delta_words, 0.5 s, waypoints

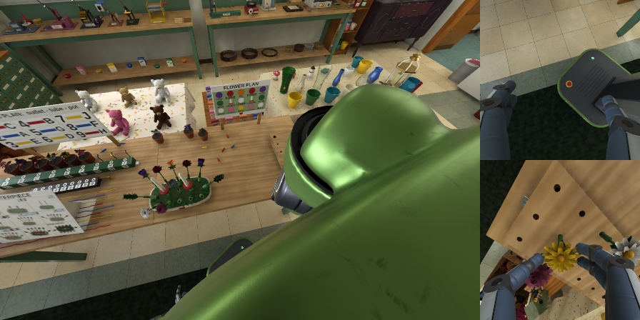R 390 848 528, 6 99 9, -86 0 52, 49, tips 0 -34 145, 12 32 147, -12 33 147. L -259 1104 -150, 5 89 45, 98 3 -17, 126, tips 0 75 145, 12 -74 147, -12 -74 147. Base. Head -42 57. Camera 1811, 0 85 53, 100 0 0

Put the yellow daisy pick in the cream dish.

R left 7 up 48 near 2 tipaway 1 close 16t500506499i500497499m500496499 L right 0 B500500500
